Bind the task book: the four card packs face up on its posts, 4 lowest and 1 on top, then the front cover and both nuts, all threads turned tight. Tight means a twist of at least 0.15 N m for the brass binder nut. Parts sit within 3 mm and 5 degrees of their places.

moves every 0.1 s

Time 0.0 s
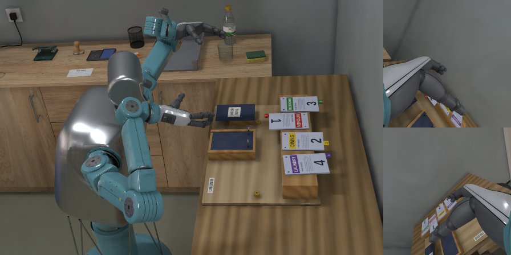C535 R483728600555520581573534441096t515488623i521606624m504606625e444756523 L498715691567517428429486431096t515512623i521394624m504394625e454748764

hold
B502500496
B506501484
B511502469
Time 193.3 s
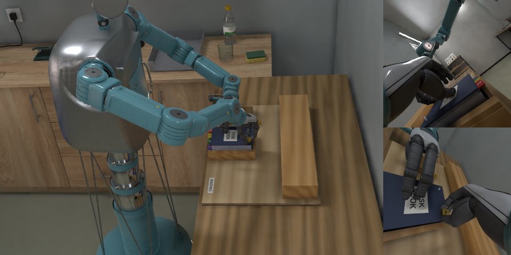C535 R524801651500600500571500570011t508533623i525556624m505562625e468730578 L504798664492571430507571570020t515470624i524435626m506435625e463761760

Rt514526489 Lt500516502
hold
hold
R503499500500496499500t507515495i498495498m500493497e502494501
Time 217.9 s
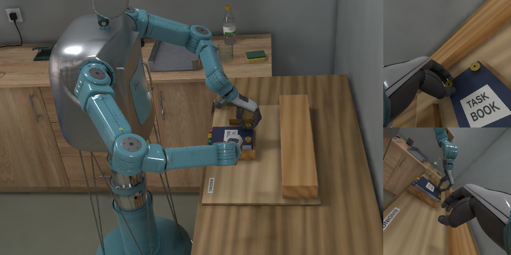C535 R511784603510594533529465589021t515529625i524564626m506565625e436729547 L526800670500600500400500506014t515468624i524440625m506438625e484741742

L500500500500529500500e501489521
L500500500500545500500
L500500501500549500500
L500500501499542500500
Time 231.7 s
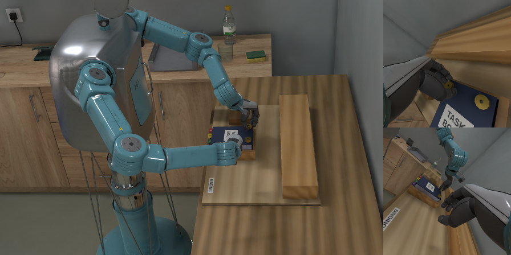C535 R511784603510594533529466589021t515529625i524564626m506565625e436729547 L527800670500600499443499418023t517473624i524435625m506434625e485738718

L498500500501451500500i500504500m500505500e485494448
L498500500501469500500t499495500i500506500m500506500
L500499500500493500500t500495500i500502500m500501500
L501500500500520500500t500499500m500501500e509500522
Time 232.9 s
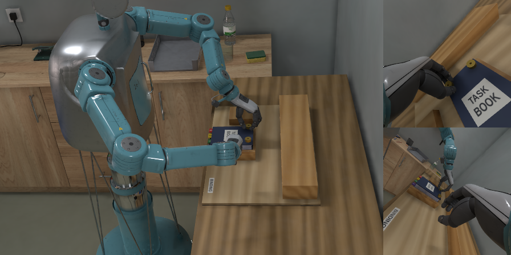C535 R511784603510594533529465589021t515529625i524564626m506565625e436729547 L526801670500600500402500520013t517468624i524441625m506438625e488730744

L501500501500556501500
L502499501499541500500t499493498i500502499m500504498
L503499501499515499500t500501500i500501500m500501500
L503500501500486500500t500501500i500499500m500499500
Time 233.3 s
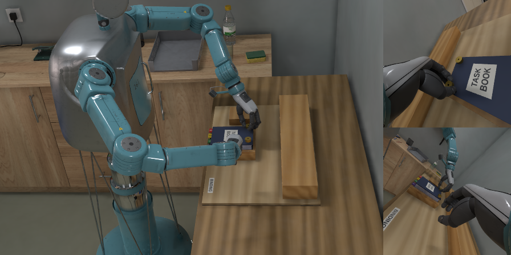C535 R511784603510594533529465589021t515529625i524564626m506565625e436729547 L526801670500600500425500567015t518469624i524441625m507437625e488723751

L503500500500461501500t499501500i500498500m500498500e500516486
L502500500500447500500t499501500i500498500m500498500
L502499499500442499500t500502500i500497500m500497500e500519463
L501499499500442499500t500504500i499493500m500496500
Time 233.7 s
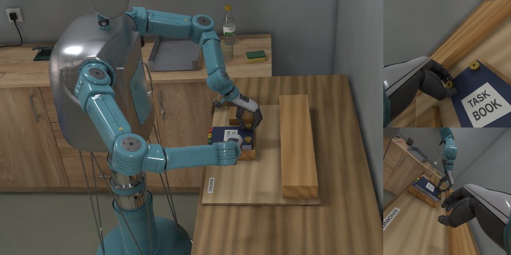C535 R511783603510594533529466589021t515529625i524564626m506565625e436729547 L527800670500600500400500499021t517472624i524438625m507435625e488730742

L501500499500442499500t499505500m500496500e497515450
L500501500500442500500
L500500500501442500500t499501500i500498501
L499500499501444501500t499494500i501503501m500505500
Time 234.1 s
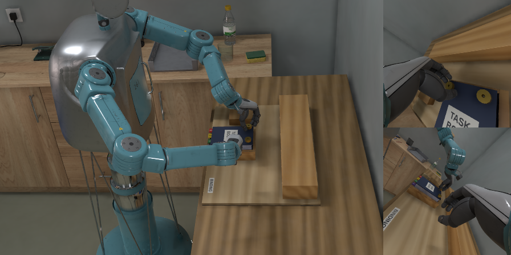C535 R511784603510594533529466589021t515529625i524564626m506565625e436729547 L527800670500600500433500425030t516476624i523431625m507431625e486737721

L499500499500448500500i501504500
L499501499500456500500i500506500m500505500
L498501500501479500500t500495500i500506500m500506500
L499500500500504500500t500496500i500505500m500501500e503497504
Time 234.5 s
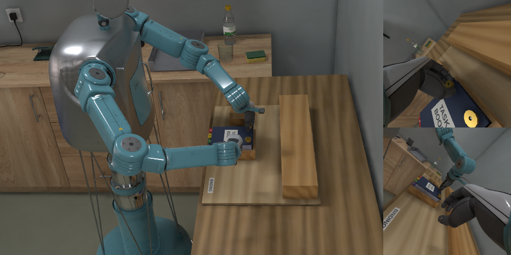C535 R511784603510594533529466589021t515529625i524564626m506565625e436729547 L527800670500600500474500403018t515469625i524437626m507436626e480738704

L501500500500530500500t500496500i500501500e513499532
L501500500500547500500t500496499i499503499m500503499
L500501500500555500500t500490497i499505498m500507497
L500500501500557500500t501485495i499508497m499510496e512489554
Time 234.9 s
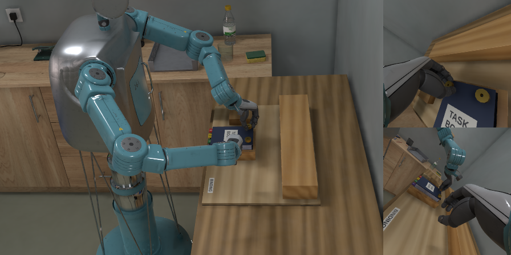C535 R511784603510594533529465589021t515529625i524564626m506565625e436729547 L527801670500600500420500440014t516468625i523440625m507437626e486737720

L500500501500557500500
L500500501500557500500t499485495i499507498m499509497e506483551
L501500501500558500500
L501499502500558500500e501481543
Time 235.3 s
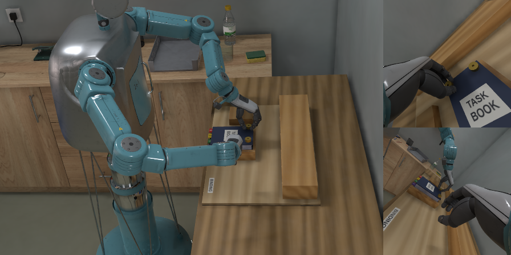C535 R511784603510594533529465589021t515529625i524564626m506565625e436729547 L526801670500600500402500518012t518467624i524442625m506439625e488731741

L501500502500557501500t497485495i499505498
L502500502500553501500e501476521
L503499501499535500500
L504499501499514499500
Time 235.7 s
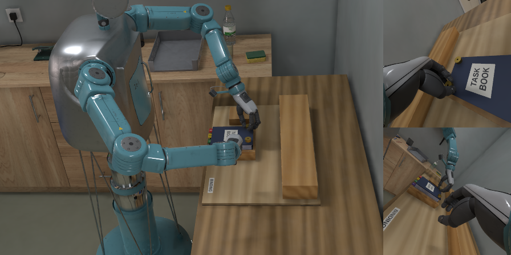C535 R511783603510594533529465589021t515529625i524564626m506565625e436729547 L526801670500600500429499570012t518467624i524442624m506438626e488723750

hold
hold
L500500500500500500500
Lt496486495i499505499
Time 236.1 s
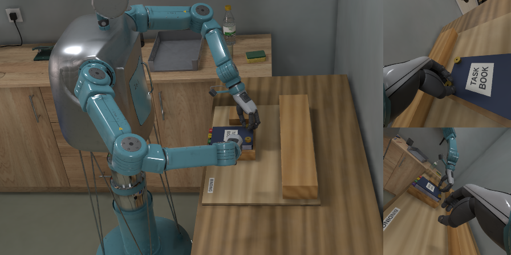C535 R511784603510594533529465589021t515529625i524564626m506565625e436729547 L526801670500600500431500572012t517467624i524442624m506438626e488722751

hold
hold
L503500500500494500500t498491497i499503499m500506498
L504499501500487500500t500498500i500501500m500502500
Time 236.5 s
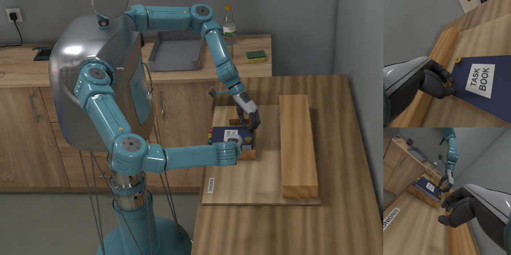C535 R511783603510594533529465589021t515529625i524564626m506565625e436729547 L526801670500600500427500568013t516468624i524442625m506438626e488723751

L504500501500470500500t501500500i500499500m500499500
L503500501500453500500t501500500i500498500m500498500e499519482
L502500501500443499500t500500499i500497499m500498499
L501499499500442499500t500501500i500497500m500497500e500518459
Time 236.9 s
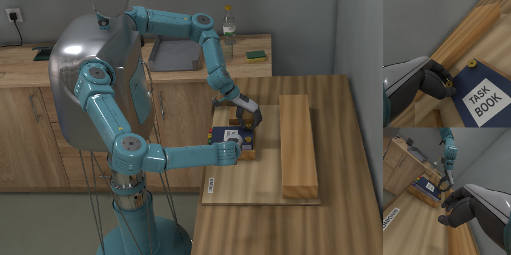C535 R511783603510594533529466589021t515529625i524564626m506565625e436729547 L527801670500600500400500509019t516471625i524439625m506436626e488730744

L501500499500442500500t500504499i500493500m500494500
L501500499500442500500t500505499i500492500m500495500
L500500500501442500500t499504499i500494500e492512446
L499500500501443500500t499496500i500503500m501504499
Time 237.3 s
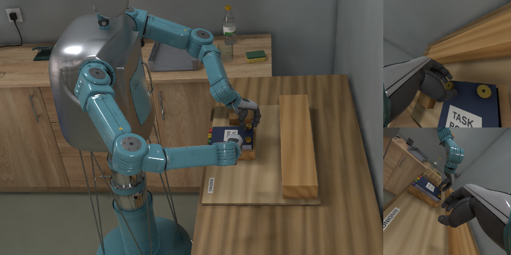C535 R511784603510594533529466589021t515529625i524564626m506565625e436729547 L527800670500600499420499440029t516475624i524432625m506431626e486737724

L499500499501447500500t499496501i500503501m501506500
L499501499500450500500i500504501
L499500500500467500500t500496500i500505500m500505500e491491464
L499500500500491500500t500495500i500506500m500501500
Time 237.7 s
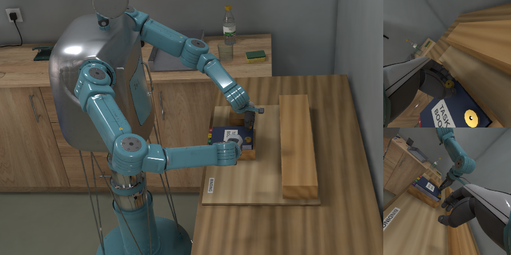C535 R511784603510594533529466589021t515529625i524564626m506565625e436729547 L527800670500600500476500403019t515470625i524437626m507436626e481737704

L501499500500518499500t500495500i500507500
L501500500500539500500t500495500i499504500
L501500500500552500500t500496499i499503499m500505498e516494550
L499501501500556500500t500490496i498504497m499508497
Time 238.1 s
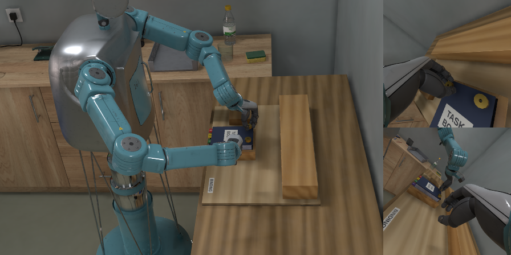C535 R511784603510594533529465589021t515529625i524564626m506565625e436729547 L527800670500600499435500424015t516468625i524441626m507436626e485736717

L499501501500558500500t500485494i499506497m499510496
L499500501500558500500i499505498
L500500502501558500500t498485495i499505499m500509497
L501500502500558500500e501483546
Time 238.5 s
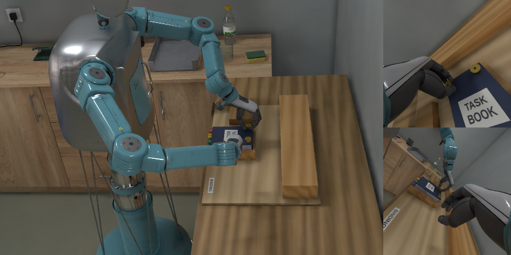C535 R511784603510594533529465589021t515529625i524564626m506565625e436729547 L526801670500600500400500508012t518467624i523443625m506438625e488731738

L501500502500557500500
L501500502500556501500e501477528
L503500502500543500500t498492498i500502499m500505498
L504499502499518499500t500499500i500501500m500501500
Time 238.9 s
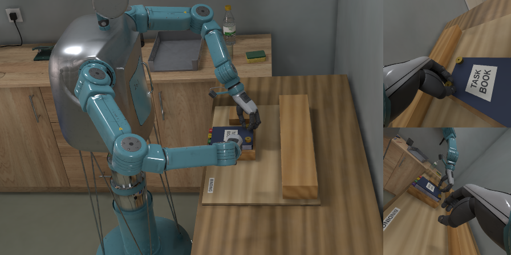C535 R511784603510594533529465589021t515529625i524564626m506565625e436729547 L526801670500600500427500568013t518468624i524443625m506438625e488723750

L503500502500489500500t500501500i500499500m500499500
L503500501500463500500t500501500i500498500m500498500e499515489
L503500501500448500500t499502500i500497500m500498500
L503500501500442499500t500502500i500497500m500497500
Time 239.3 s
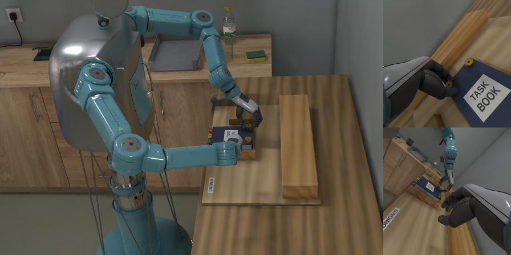C535 R511783603510594533529466589021t515529625i524564626m506565625e436729547 L527800670499600500402499522018t518471625i524440625m506436626e488728746

L501500500500442499500t499505500i500492500m500495500e499518457
L501500499500442499500t498506499
L501500499500442500500t497506499
L499501500500442501500t498502500e491512445
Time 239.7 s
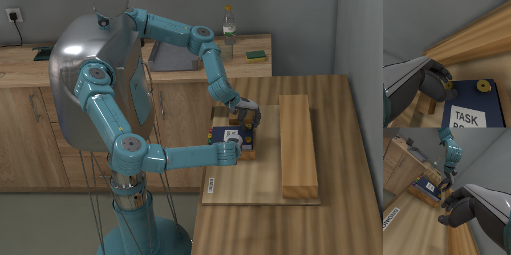C535 R511784603510594533529466589021t515529625i524564626m506565625e436729547 L527801670500600499419499442030t516477624i524432625m506431626e487736727

L499500500501444500500t499495500i500504500m500506499
L500499499501448500500t500495500
L499500499500455500500t500495500m500505500
L498500500t500496500i500504500m500504500
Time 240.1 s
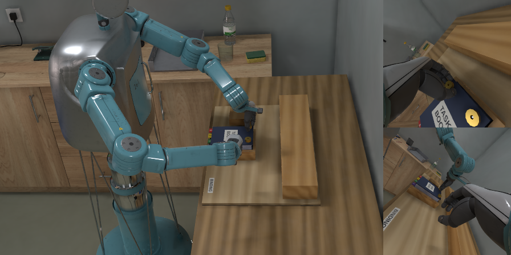C535 R511784603510594533529466589021t515529625i524564626m506565625e436729547 L527800670500600499475499403021t515472624i524436625m506436626e481737706

L499501500500502500500i500504500m500499500
L501501500500528500500t500496500i500504500e511500528
L501500500500545500500t500496500i500499500m500499500
L500500501500554500500t500499500
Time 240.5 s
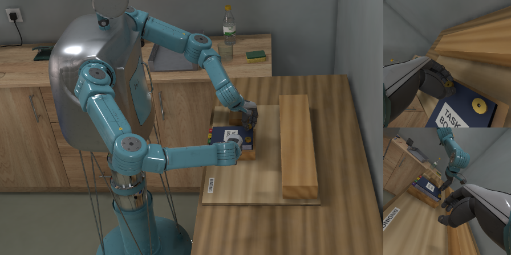C535 R511784603510594533529465589021t515529625i524564626m506565625e436729547 L527800670500600500436500423018t516469625i524439625m506435626e484737714

L500500501500557500500t500496499i499503499m500503499e513490554
L500500501500558500500t500490497i499507499m500506498
L500500501500558500500t501485495i498509498m500508497
L501500501500558500500e503483548
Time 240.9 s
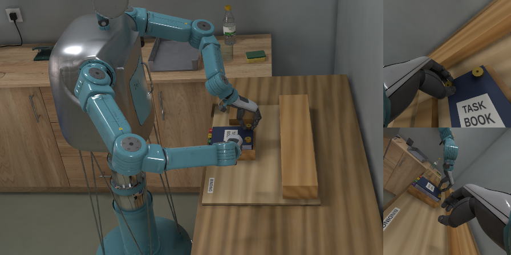C535 R511784603510594533529465589021t515529625i524564626m506565625e436729547 L526801670500600500401500485014t517468624i524441625m506437625e488733736

L501500502500557500500t500485496i499507498m500507498
L501500502500556500500t499486496e500478534
L502500502500555500500
L503499501499538500500t498486495
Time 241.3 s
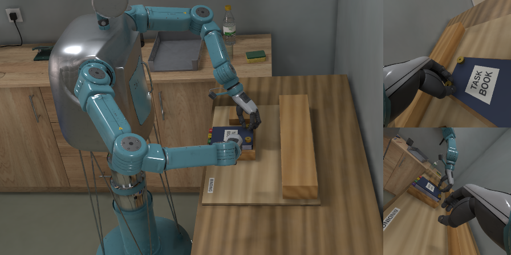C535 R511783603510594533529465589021t515529625i524564626m506565625e436729547 L526801670500600501426499567012t518467624i524442625m506438625e488724750

L504499501
hold
L504499501500500499500
hold
